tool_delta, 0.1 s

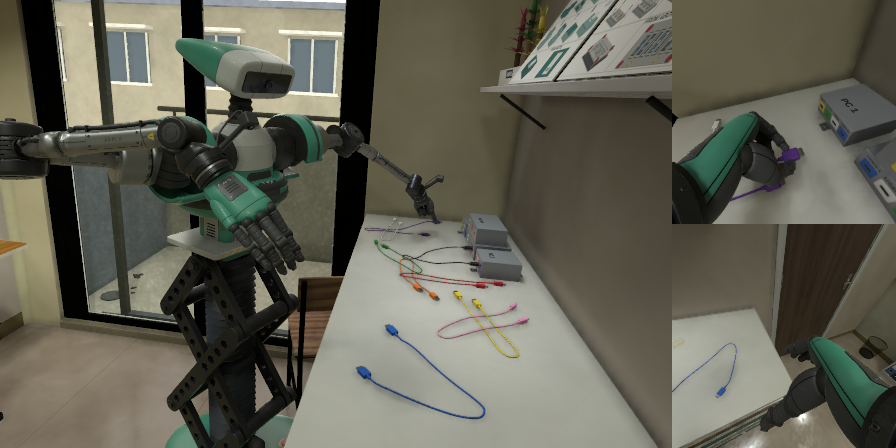R -84 246 677, 37 88 29, 61 0 -79, 96, tips 15 -12 123, 21 106 124, 4 106 125, -13 107 122, -28 104 102. L 438 500 1785, 50 87 -6, -11 0 -99, 6, tips 15 -32 124, 16 -61 126, 7 -44 67, -9 -41 59, -21 -40 54. Base. Camera 568, 2 29 96, 100 -5 0

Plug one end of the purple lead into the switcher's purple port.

R500501500 L524537475499501500494t501493498i501506498m500499499r500500500l500500500
